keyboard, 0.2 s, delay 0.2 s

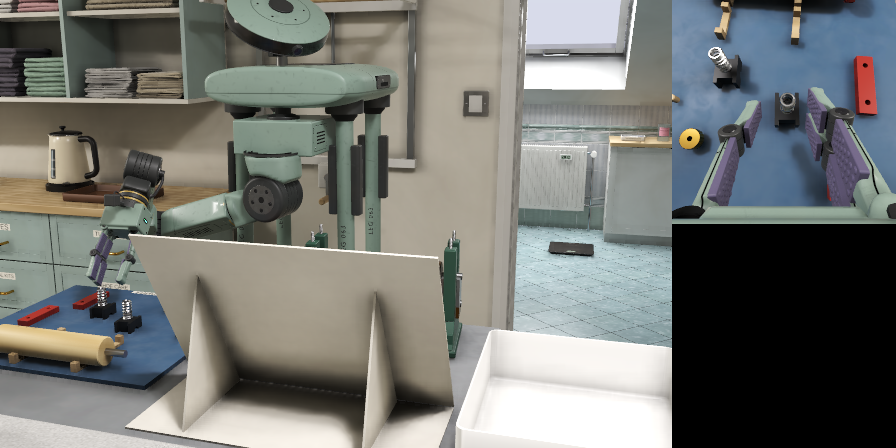R -446 413 1409, -15 74 -65, -97 0 23, 44. Base. Camera 1358, 0 22 98, 100 1 0

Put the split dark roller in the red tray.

> d45 r22 s12 i4 q8 z22
